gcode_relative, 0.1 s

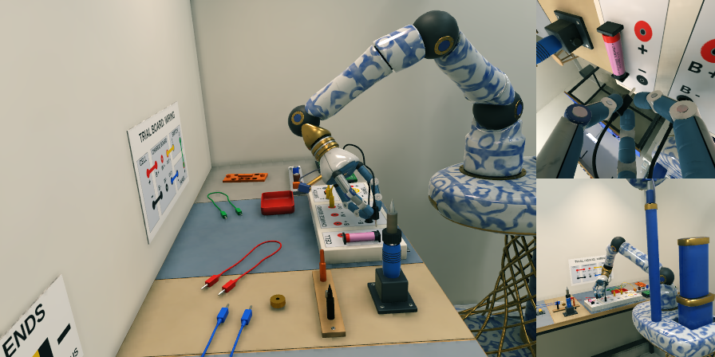R 445 266 888, -48 57 -67, -53 -80 -30, 14, tips 0 -13 149, 17 10 147, -10 8 149. Base. Camera 617 1077 1234, 4 -95 -31, -100 -2 -8

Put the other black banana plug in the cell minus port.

G91 G1 X0.1 Y0.0 Z-1.5 A-0.4 B-0.2 C0.0 S0.2
